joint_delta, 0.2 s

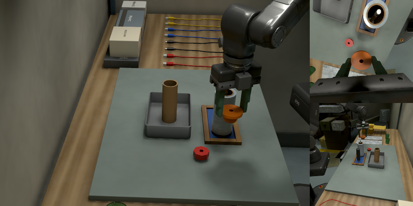R joints -28 33 87 0 60 -68, 514 170 179, 1 0 -100, -99 -11 -1, 56. Torso joints 457. Camera 914 1024 755, -20 -83 -52, -97 23 1

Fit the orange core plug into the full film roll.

R539448518499537461490
